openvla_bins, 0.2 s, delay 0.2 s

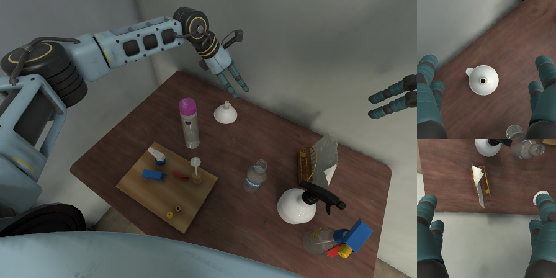R 346 -30 331, -16 46 87, -90 -43 6, 112, tips 19 -66 131, 19 66 131, -19 66 131, -19 -66 131. L 78 -195 632, 54 31 78, 27 82 -51, 112, tips 19 65 131, 19 -65 131, -19 -65 131, -19 65 131. Base. Head 14 58. Camera 625, 0 -53 -85

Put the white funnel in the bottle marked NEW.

128 128 128 128 128 128 255 128 128 128 128 128 128 128 128 128 128 128 128 120 141 140 107 77 119 179 128 121 128 128 135 128 128 135 128 128 121 128 128 128 128 128 128
